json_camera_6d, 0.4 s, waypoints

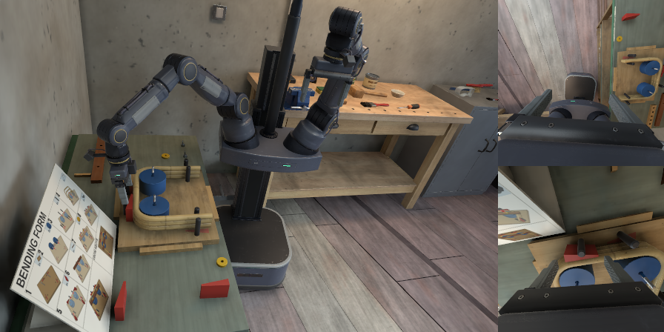R -408 85 1110, -2 83 56, -16 -56 81, 88. L 222 -201 1010, -16 83 54, -98 -8 -17, 110. Base. Camera 1601, 16 -83 -54
{"right": {"position": [-0.408, 0.085, 1.110], "rotation": [-0.987, 0.074, -0.145, -0.161, -0.559, 0.813], "gripper": 0.088}, "left": {"position": [0.222, -0.201, 1.010], "rotation": [0.093, 0.558, -0.825, -0.983, -0.083, -0.167], "gripper": 0.110}, "base": [0.000, 0.000, 0.000]}

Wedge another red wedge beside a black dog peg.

{"right": {"position": [-0.408, 0.079, 1.107], "rotation": [-0.987, 0.075, -0.145, -0.162, -0.559, 0.813], "gripper": 0.088}, "left": {"position": [0.221, -0.201, 1.010], "rotation": [0.093, 0.558, -0.825, -0.983, -0.083, -0.167], "gripper": 0.110}, "base": [0.001, 0.000, 0.000]}
